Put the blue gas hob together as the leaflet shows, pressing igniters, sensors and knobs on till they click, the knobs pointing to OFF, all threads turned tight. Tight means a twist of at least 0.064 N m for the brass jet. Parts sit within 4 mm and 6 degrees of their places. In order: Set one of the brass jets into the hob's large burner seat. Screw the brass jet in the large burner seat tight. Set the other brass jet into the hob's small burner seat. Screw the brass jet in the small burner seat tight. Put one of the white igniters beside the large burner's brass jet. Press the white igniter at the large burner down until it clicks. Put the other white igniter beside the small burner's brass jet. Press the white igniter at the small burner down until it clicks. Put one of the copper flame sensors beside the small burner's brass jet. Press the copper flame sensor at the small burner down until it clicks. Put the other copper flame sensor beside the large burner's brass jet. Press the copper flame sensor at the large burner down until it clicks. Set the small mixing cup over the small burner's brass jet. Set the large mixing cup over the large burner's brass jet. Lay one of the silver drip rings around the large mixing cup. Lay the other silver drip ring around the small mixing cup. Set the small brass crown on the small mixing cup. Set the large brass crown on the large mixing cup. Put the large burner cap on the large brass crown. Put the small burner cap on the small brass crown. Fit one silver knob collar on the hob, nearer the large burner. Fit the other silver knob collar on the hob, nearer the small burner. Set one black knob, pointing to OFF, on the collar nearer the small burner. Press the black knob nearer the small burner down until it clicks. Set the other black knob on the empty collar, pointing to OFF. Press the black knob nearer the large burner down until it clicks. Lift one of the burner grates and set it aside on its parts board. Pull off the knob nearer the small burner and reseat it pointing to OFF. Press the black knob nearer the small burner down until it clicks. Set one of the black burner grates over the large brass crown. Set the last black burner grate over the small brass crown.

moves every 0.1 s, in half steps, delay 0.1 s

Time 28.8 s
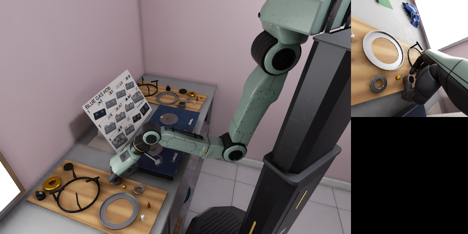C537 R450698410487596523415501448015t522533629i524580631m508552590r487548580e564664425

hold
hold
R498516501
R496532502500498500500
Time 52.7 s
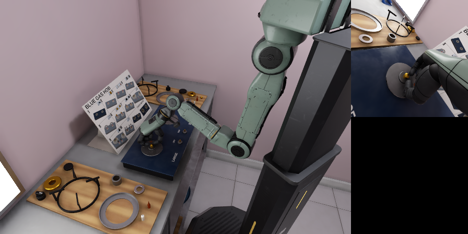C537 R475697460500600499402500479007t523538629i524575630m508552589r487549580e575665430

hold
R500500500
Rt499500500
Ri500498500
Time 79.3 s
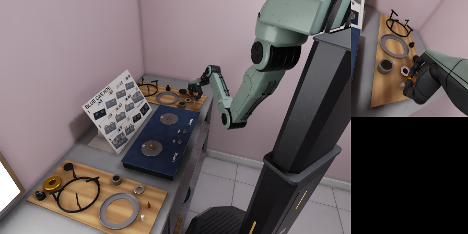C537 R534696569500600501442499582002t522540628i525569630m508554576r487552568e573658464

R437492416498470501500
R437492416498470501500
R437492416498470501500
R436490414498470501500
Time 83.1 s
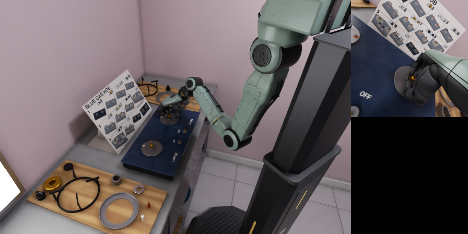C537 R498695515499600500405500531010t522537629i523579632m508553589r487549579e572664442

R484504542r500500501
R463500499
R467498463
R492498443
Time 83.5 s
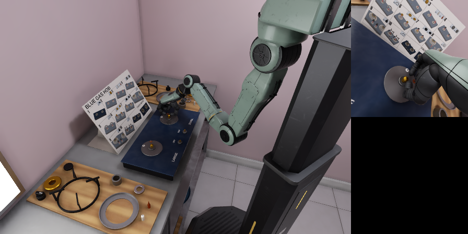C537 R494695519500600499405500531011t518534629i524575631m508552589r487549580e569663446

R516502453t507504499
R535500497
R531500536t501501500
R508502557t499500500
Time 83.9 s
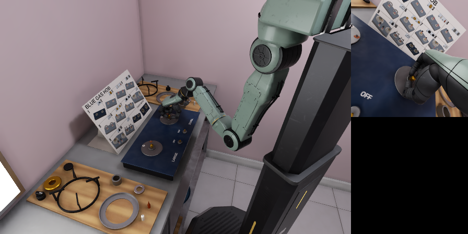C537 R498695515499600500405499530009t523538629i524578632m508552589r487549580e572664441

R486504546
R463500499
R466498462
R492498443
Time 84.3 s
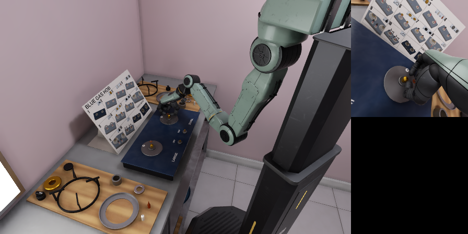C537 R494695518500600500405500531010t515535630i524575631m508552589r487549580e569663445

R516502453t508503499
R534500495t506504498
R530500534t501501499
R507502555
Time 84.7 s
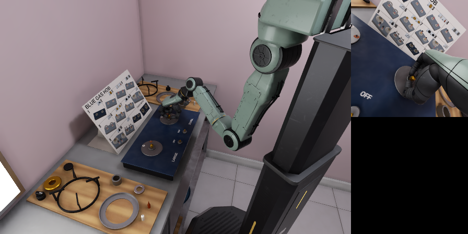C537 R498695515499600500405500530008t523538629i523578631m508552589r487549580e572664441

R487504543
R464500501
R467498463
R491498441
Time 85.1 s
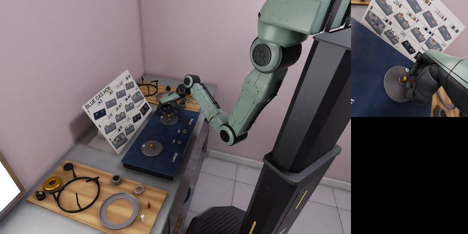C537 R494695520500600500405500531009t518536629i524575631m508552589r487549580e569663446

R515502451t507503499
R532500496t506503499
R530500534t501501500
R509502554
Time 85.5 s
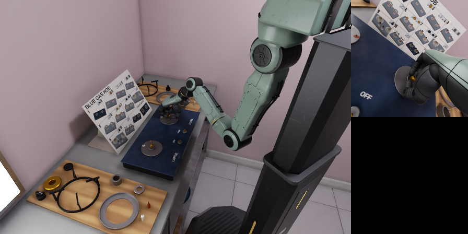C537 R498695515499600500405500530009t523538629i523578631m508552589r487549580e572664441

R487504543
R463500499
R466498462
R492498443
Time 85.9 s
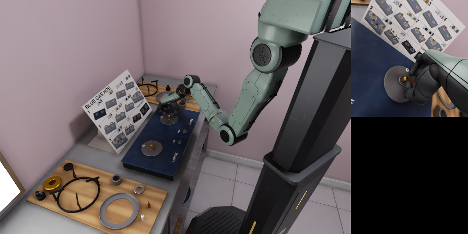C537 R494695518500600500405500531010t516535630i524575631m508552589r487549580e569663445

R516502453
R532500496t505503498
R530502534t501501500
R508502557
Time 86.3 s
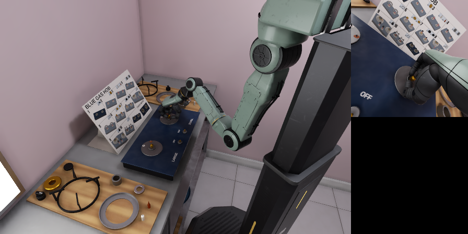C537 R498695514499600499405499531008t523538629i524577631m508552589r487549580e572664440

R487502543t499500500
R463500499
R466498462
R491498441
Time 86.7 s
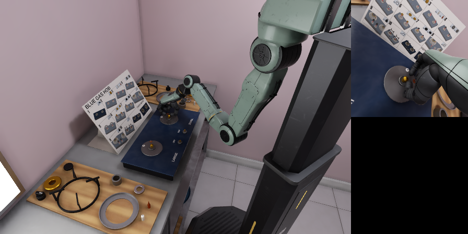C537 R494695519500600500405500531010t518535629i524575631m508552589r487549580e569663446

R516502453t508503499
R535500497t505504498
R531500533t501501500
R507502555
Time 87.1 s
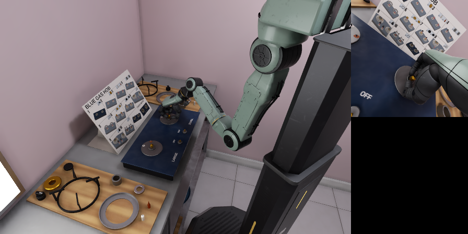C537 R498695515499600500405499530009t523538628i523579632m508552589r487549580e572664441

R485504544
R464500501t499500500
R467498463
R492498443
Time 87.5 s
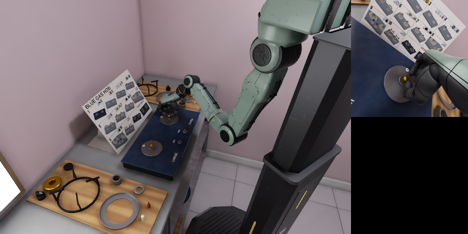C537 R494696518500600500405500531010t517535630i524575631m508552589r487549580e569663445

R516500453t506503499
R534500495t505504498
R531502536t501501499
R507502555
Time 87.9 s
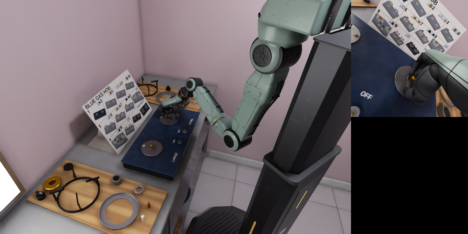C537 R498695513499600499405499530008t523538629i524577631m508552589r487549580e572664440

R499502553
R497500524
R497498504
hold
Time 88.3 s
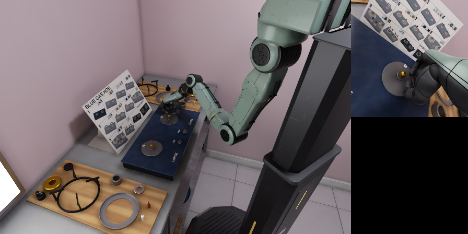C537 R498696522500600499405500531007t523538628i524575631m508552589r487549580e569663447

hold
R480500484
R464500467
R481498456
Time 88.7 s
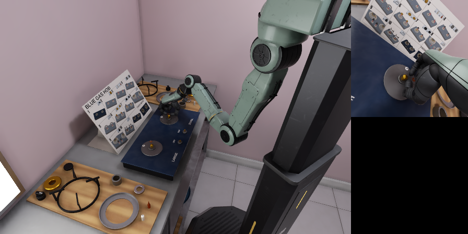C537 R494695519500600500405500531009t519536629i524575631m508552589r487549580e569663445

R505500454t504502500
R522502477t506503499
R533502510500500500500
R517500536t500501500
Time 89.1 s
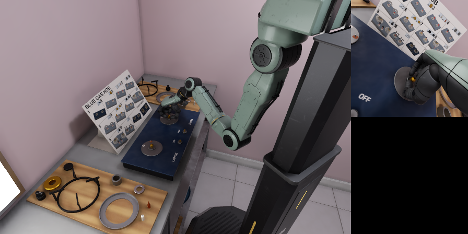C537 R498695514499600500405499530008t523538629i523578631m508552589r487549580e572664441

R497502545t499500500
R474502519
R465500485
R483498464
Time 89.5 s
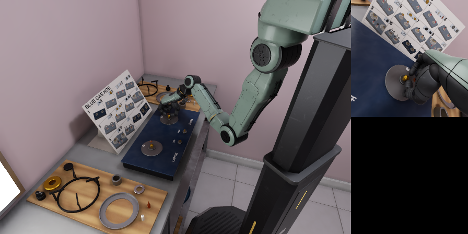C537 R495696519500600499405500531009t520536629i524575631m508552589r487549580e569663445

R506500456
R524500480t505504498
R533502512
R516502534t501500500
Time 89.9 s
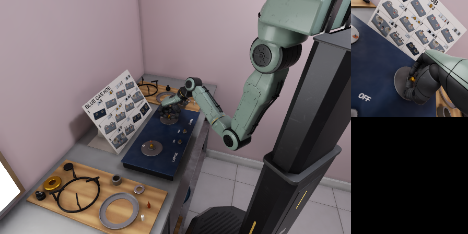C537 R497695514499600500405499531008t522538628i524576631m508552589r487549580e572664441

R496502543t499500500
R474500519
R466500487
R483500464
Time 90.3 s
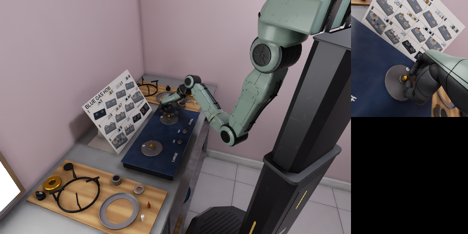C537 R495696519500600499405500531009t520536629i524575631m508552589r487549580e569663445

R506500456t504503500
R523502479t506504499
R531502511t502502499
R516500534
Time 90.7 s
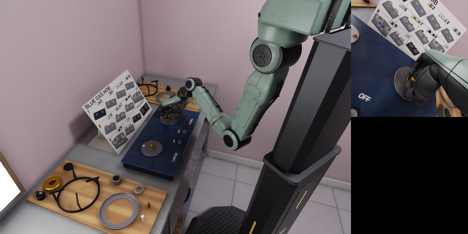C537 R497696514499600500405499530008t523538629i523578631m508552589r487549580e572664441

R496502543t499500500
R474502519
R466500487
R483498464
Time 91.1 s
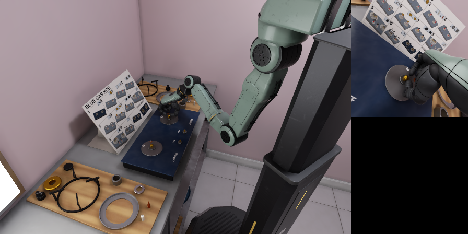C537 R494696519500600499405500531010t518535630i524575631m508552589r487549580e569663445

R506500456t504503499
R523502479t506504498
R533502510
R516500534t500501500
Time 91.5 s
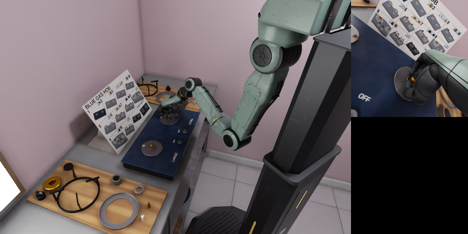C537 R497696514499600500405500531008t523538629i524576631m508552589r487549580e572664441

R496502543t499500500
R475502518
R466500487
R483498464
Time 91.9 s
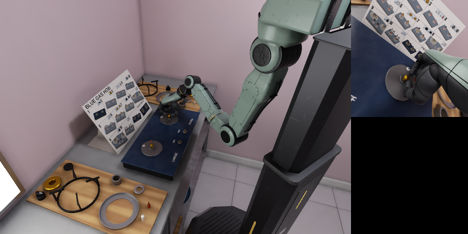C537 R494696519500600499405500531010t519535629i524575631m508552589r487549580e569663445

R504500457t504503499
R523500479t505504498
R533502512
R517502536t500501500
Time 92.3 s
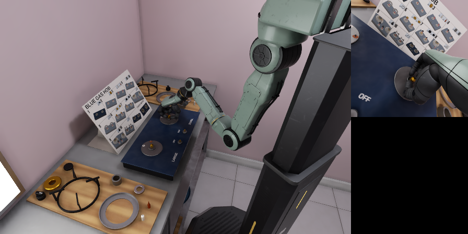C537 R498696514499600500405499530008t523538628i523578631m508552589r487549580e572664441

R496502543t499500500
R474500519
R465500485
R482500462
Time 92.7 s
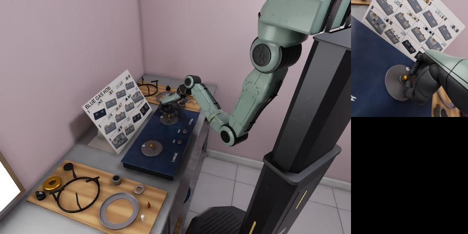C537 R494696519500600500405500531010t518535629i524575631m508552589r487549580e569663445

R505502454
R523502479t506504499
R533500512
R517500536t501500500
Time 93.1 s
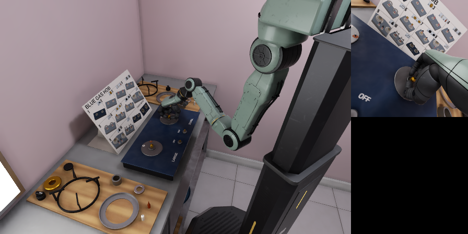C537 R497696514499600500405500531007t522538629i524576631m508552589r487549580e572664441

R496502543t499499500
R475502518
R465500485
R482498462
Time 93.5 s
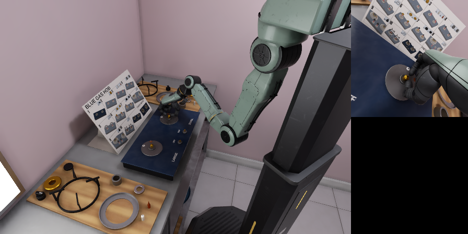C537 R495696519500600499405500531009t521536629i524575631m508552589r487549580e569663445

R504500457t504503499
R522502481t505504498
R534502513
R518500533t500501500
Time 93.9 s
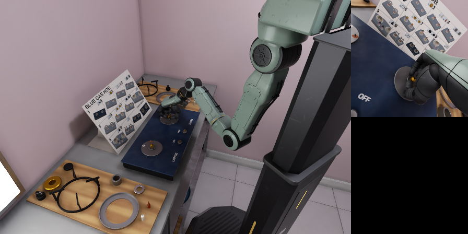C537 R498696515499600500405499530009t523538628i523578631m508552589r487549580e572664441

R498502542t499500500
R493502529
hold
hold
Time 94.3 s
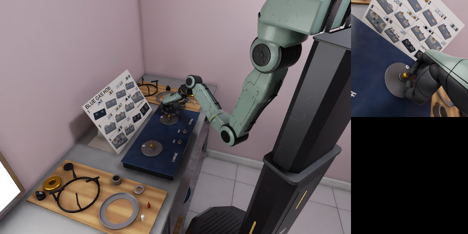C537 R497696521500600499405500531007t522538628i524575631m508552589r487549580e570663446

hold
R481500490
R467500477
R483500464
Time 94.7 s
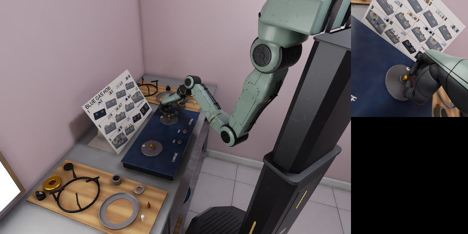C537 R495696519500600500405500531009t520536629i524575631m508552589r487549580e569663445

R504502457t504503500
R521502480t505504499
R533500512
R519500535t501500500
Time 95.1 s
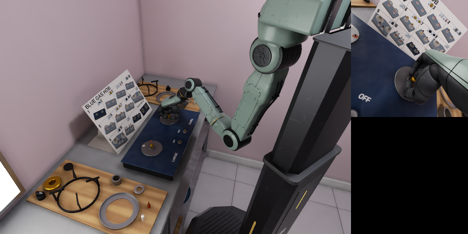C537 R498696514499600500405499530008t523538629i523578631m508552589r487549580e572664441

R496502543t499500500
R474502519
R466500487
R483498464
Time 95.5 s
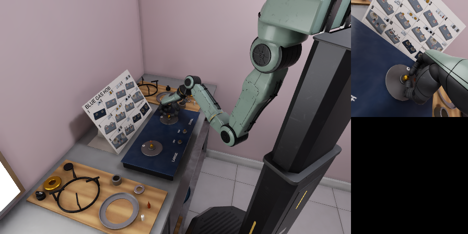C537 R494696519500600499405500531010t519535630i524575631m508552589r487549580e569663445

R506498456
R523500479t505504498
R533502512
R517502536t501500500
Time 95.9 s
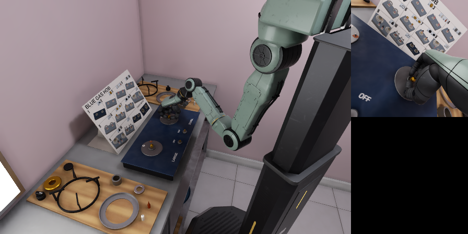C537 R498696514499600500405499530008t523538628i523578631m508552589r487549580e572664441

R496502543
R474500519
R466500487
R483500464
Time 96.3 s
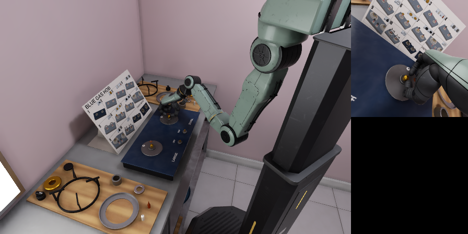C537 R494696519500600499405500531010t520535630i524575631m508552589r487549580e569663445

R506500456
R523500479t504504498
R531500511t501502499
R516502534
